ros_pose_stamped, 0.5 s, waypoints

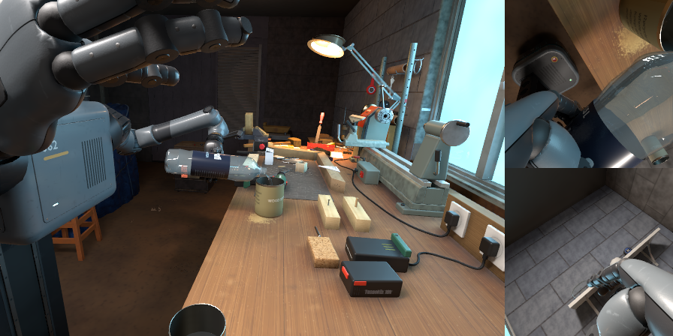R 469 -308 462, 75 65 15, 53 -72 44, 96, tips 17 -13 122, 29 106 124, 6 107 125, -18 107 121. L 335 354 182, 14 -99 7, 12 9 99, 80, tips 17 -3 125, 28 -100 125, 6 -98 125, -17 -98 121. Camera 544 -523 428, -9 96 -27, 99 10 4
right_pose: {position: {x: 0.4687, y: -0.3075, z: 0.4624}, orientation: {x: -0.544, y: -0.360, z: -0.752, w: 0.095}}
right_gripper: {position: 0.0960}
right_thumb: {thumb_x: 0.0168, thumb_y: -0.0127, thumb_z: 0.1219}
right_index: {index_x: 0.0291, index_y: 0.1059, index_z: 0.1235}
right_middle: {middle_x: 0.0056, middle_y: 0.1070, middle_z: 0.1246}
right_ring: {ring_x: -0.0180, ring_y: 0.1068, ring_z: 0.1211}
left_pose: {position: {x: 0.3348, y: 0.3540, z: 0.1821}, orientation: {x: 0.676, y: 0.091, z: 0.002, w: 0.731}}
left_gripper: {position: 0.0797}
left_thumb: {thumb_x: 0.0172, thumb_y: -0.0027, thumb_z: 0.1246}
left_index: {index_x: 0.0285, index_y: -0.1001, index_z: 0.1252}
left_middle: {middle_x: 0.0056, middle_y: -0.0978, middle_z: 0.1246}
left_ring: {ring_x: -0.0171, ring_y: -0.0976, ring_z: 0.1211}

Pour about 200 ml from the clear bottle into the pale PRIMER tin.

right_pose: {position: {x: 0.4683, y: -0.3079, z: 0.4626}, orientation: {x: -0.543, y: -0.360, z: -0.752, w: 0.096}}
left_pose: {position: {x: 0.3360, y: 0.3544, z: 0.1895}, orientation: {x: 0.674, y: 0.104, z: -0.010, w: 0.732}}
left_gripper: {position: 0.0647}
left_thumb: {thumb_x: 0.0176, thumb_y: -0.0288, thumb_z: 0.1237}
left_index: {index_x: 0.0275, index_y: -0.0862, index_z: 0.1279}
left_middle: {middle_x: 0.0056, middle_y: -0.0863, middle_z: 0.1245}
left_ring: {ring_x: -0.0171, ring_y: -0.0948, ring_z: 0.1215}
